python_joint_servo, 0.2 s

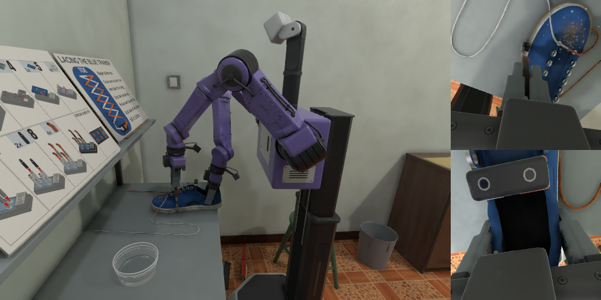R joints 137 -7 38 131 -94 -33 135, 350 -45 44, 29 2 -96, 7 -100 0, 72. L joints 143 -2 31 103 -12 -47 80, 475 37 151, 8 -6 -100, 39 -92 9, 9. Torso joints 739. Base. Camera 321 885 567, -4 -95 -31, -100 4 2
right.servo_j([2.394, -0.127, 0.664, 2.284, -1.645, -0.574, 2.365])
right.gripper.move(0.072)
left.servo_j([2.493, -0.028, 0.548, 1.795, -0.214, -0.827, 1.394])
left.gripper.move(0.009)
torso.move(0.739)
base.move(0.000, 0.000, 0.000)

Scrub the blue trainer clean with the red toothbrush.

right.servo_j([2.369, -0.131, 0.652, 2.270, -1.657, -0.561, 2.342])
right.gripper.move(0.063)
left.servo_j([2.403, 0.041, 0.576, 1.703, -0.299, -0.869, 1.163])
left.gripper.move(0.000)
